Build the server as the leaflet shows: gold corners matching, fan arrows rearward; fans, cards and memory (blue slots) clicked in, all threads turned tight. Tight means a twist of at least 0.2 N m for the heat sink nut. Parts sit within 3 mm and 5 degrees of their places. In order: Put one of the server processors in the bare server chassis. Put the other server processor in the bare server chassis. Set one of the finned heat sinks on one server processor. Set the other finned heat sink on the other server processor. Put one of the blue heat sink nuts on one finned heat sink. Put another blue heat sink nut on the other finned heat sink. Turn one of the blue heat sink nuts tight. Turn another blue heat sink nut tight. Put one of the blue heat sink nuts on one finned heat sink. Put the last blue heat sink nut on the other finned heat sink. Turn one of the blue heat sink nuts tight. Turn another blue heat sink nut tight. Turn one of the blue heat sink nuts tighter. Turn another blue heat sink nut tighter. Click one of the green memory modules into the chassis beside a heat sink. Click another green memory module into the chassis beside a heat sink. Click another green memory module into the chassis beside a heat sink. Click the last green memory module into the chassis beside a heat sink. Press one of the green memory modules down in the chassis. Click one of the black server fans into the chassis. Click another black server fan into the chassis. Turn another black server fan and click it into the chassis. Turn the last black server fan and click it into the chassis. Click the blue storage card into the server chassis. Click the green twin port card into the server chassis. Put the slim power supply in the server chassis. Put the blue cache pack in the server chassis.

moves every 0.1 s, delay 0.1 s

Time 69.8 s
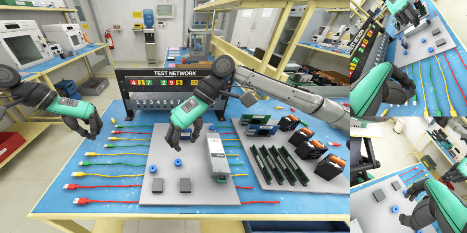C537 R509574314500600500410500455038t515520624i523573626m506573625r490540566l478539560e598543284 L436574320500600500406500466000t515459624i523450625m506450625r490460566l479461559e377536240

Lm500501499r500500497l501500497
Lr500500497
R501499500
R511500501500506500500 L508502498500493500500t500501500i500498501m500497500r500499500
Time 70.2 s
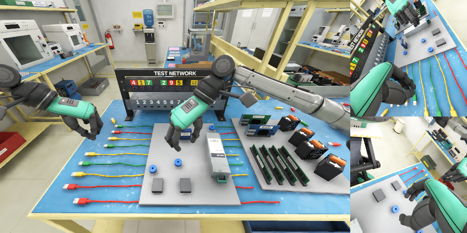C537 R509574314500600500410500456038t515520624i523573626m506573625r490540566l478539560e598543284 L436575320500600500406500466000t515459624i524450625m506450625r490460562l479461556e377536240

R525500502500514500500 L518505495500484500500t500511500i501488501m501487500r500500502l500500502
R541500503500522500500 L528508491500475501500t500519500i501481500m500479500r500499503l500501502
R551499504500528500500e543494459 L535509489500470501500t500519500i500480499m500480500r500500504l500500502
R555500505500531500500e543492452 L538510488500467500500r500500502l500500502
